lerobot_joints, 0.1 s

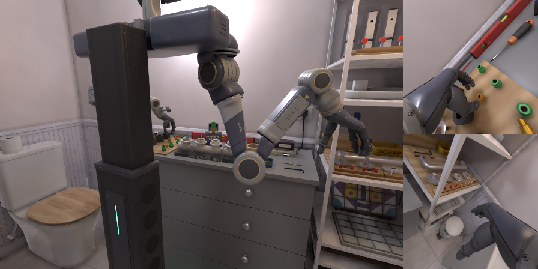R joints 103 29 -30 118 22 -105 1, 209 -565 188, 0 1 -100, 50 -87 -1, 96, tips 15 -12 123, 21 106 124, 4 106 125, -13 107 122, -28 104 102. L joints 72 72 -100 88 62 -43 17, 537 350 78, 0 1 -100, -99 12 0, 35, tips 15 -22 124, 24 -72 125, 7 -72 125, -10 -41 66, -21 -39 60. Torso joints 682. Base. Camera -524 -485 388, 85 47 -24, 48 -88 -1
{"right_j1.pos": 103.2, "right_j2.pos": 28.6, "right_j3.pos": -29.9, "right_j4.pos": 118.4, "right_j5.pos": 21.7, "right_j6.pos": -104.8, "right_j7.pos": 1.1, "right_grip.pos": 100, "right_thumb_x.pos": 15.0, "right_thumb_y.pos": -12.0, "right_thumb_z.pos": 123.1, "right_index_x.pos": 21.1, "right_index_y.pos": 105.6, "right_index_z.pos": 124.2, "right_middle_x.pos": 3.9, "right_middle_y.pos": 106.3, "right_middle_z.pos": 125.3, "right_ring_x.pos": -12.5, "right_ring_y.pos": 106.7, "right_ring_z.pos": 121.6, "right_little_x.pos": -28.1, "right_little_y.pos": 104.4, "right_little_z.pos": 102.2, "left_j1.pos": 72.3, "left_j2.pos": 72.4, "left_j3.pos": -100.4, "left_j4.pos": 87.7, "left_j5.pos": 61.6, "left_j6.pos": -43.3, "left_j7.pos": 17.3, "left_grip.pos": 37, "left_thumb_x.pos": 15.4, "left_thumb_y.pos": -21.6, "left_thumb_z.pos": 124.5, "left_index_x.pos": 24.0, "left_index_y.pos": -71.9, "left_index_z.pos": 125.4, "left_middle_x.pos": 6.5, "left_middle_y.pos": -71.9, "left_middle_z.pos": 125.2, "left_ring_x.pos": -10.0, "left_ring_y.pos": -40.6, "left_ring_z.pos": 66.3, "left_little_x.pos": -21.4, "left_little_y.pos": -38.6, "left_little_z.pos": 59.7, "t1.pos": 681.7, "forward.pos": 0.0, "left.pos": 0.0, "turn_left.pos": 0.0}

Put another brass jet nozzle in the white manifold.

{"right_j1.pos": 103.2, "right_j2.pos": 28.5, "right_j3.pos": -29.9, "right_j4.pos": 118.4, "right_j5.pos": 21.7, "right_j6.pos": -104.8, "right_j7.pos": 1.1, "right_grip.pos": 100, "right_thumb_x.pos": 14.9, "right_thumb_y.pos": -12.0, "right_thumb_z.pos": 123.1, "right_index_x.pos": 21.1, "right_index_y.pos": 105.6, "right_index_z.pos": 124.3, "right_middle_x.pos": 3.9, "right_middle_y.pos": 106.3, "right_middle_z.pos": 125.3, "right_ring_x.pos": -12.6, "right_ring_y.pos": 106.7, "right_ring_z.pos": 121.6, "right_little_x.pos": -28.2, "right_little_y.pos": 104.3, "right_little_z.pos": 102.2, "left_j1.pos": 72.0, "left_j2.pos": 70.2, "left_j3.pos": -101.5, "left_j4.pos": 86.1, "left_j5.pos": 59.8, "left_j6.pos": -41.7, "left_j7.pos": 17.1, "left_grip.pos": 26, "left_thumb_x.pos": 15.4, "left_thumb_y.pos": -26.4, "left_thumb_z.pos": 124.4, "left_index_x.pos": 24.0, "left_index_y.pos": -67.1, "left_index_z.pos": 125.4, "left_middle_x.pos": 6.5, "left_middle_y.pos": -67.1, "left_middle_z.pos": 125.2, "left_ring_x.pos": -10.0, "left_ring_y.pos": -40.6, "left_ring_z.pos": 66.3, "left_little_x.pos": -21.2, "left_little_y.pos": -38.6, "left_little_z.pos": 59.8, "t1.pos": 681.6, "forward.pos": -0.2, "left.pos": 0.2, "turn_left.pos": 0.0}
